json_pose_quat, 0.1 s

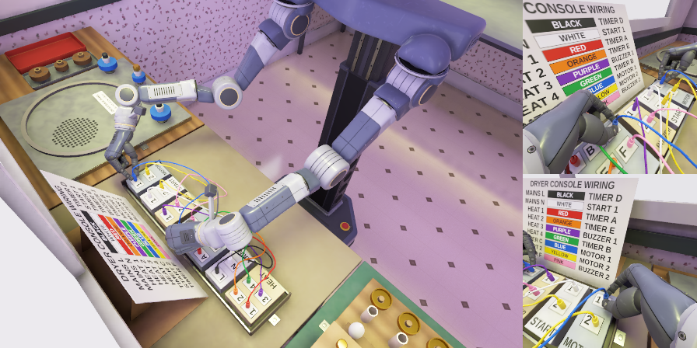R 668 -271 74, -1 58 -82, 100 7 4, 0, tips 15 37 124, 16 57 126, 7 45 63, -10 43 56, -22 42 51. L 673 -22 74, -24 -54 -81, -90 43 -2, 0, tips 16 -36 124, 19 -56 126, 7 -45 63, -10 -43 56, -22 -42 51. Base. Camera 883 437 920, -47 -41 -78, -71 70 7
{"right": {"position": [0.668, -0.271, 0.074], "rotation": [0.206, -0.645, -0.702, -0.220], "gripper": 0.000, "thumb": [0.015, 0.037, 0.124], "index": [0.016, 0.057, 0.126], "middle": [0.007, 0.045, 0.063], "ring": [-0.010, 0.043, 0.056], "little": [-0.022, 0.042, 0.051]}, "left": {"position": [0.673, -0.022, 0.074], "rotation": [0.259, 0.504, -0.805, 0.174], "gripper": 0.000, "thumb": [0.016, -0.036, 0.124], "index": [0.019, -0.056, 0.126], "middle": [0.007, -0.045, 0.063], "ring": [-0.010, -0.043, 0.056], "little": [-0.022, -0.042, 0.051]}, "base": [0.000, 0.000, 0.000]}

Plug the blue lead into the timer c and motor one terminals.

{"right": {"position": [0.667, -0.270, 0.069], "rotation": [0.208, -0.645, -0.702, -0.218], "thumb": [0.016, 0.053, 0.119], "index": [0.019, 0.040, 0.120], "little": [-0.021, 0.042, 0.051]}, "left": {"position": [0.673, -0.023, 0.068], "rotation": [0.260, 0.504, -0.805, 0.172], "thumb": [0.017, -0.052, 0.118], "index": [0.020, -0.039, 0.119], "middle": [0.007, -0.045, 0.064], "little": [-0.021, -0.042, 0.051]}}
